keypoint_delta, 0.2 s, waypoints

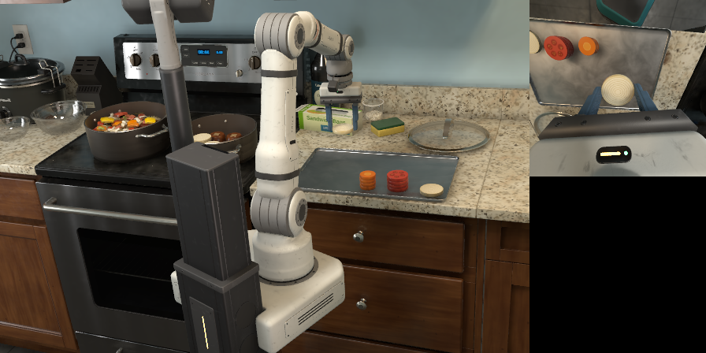R 147 765 1903, 0 100 -1, -98 1 21, 59. Base. Camera 923, -4 43 90, 100 10 0

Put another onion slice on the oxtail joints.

R454500533495501501504500501 B500500500
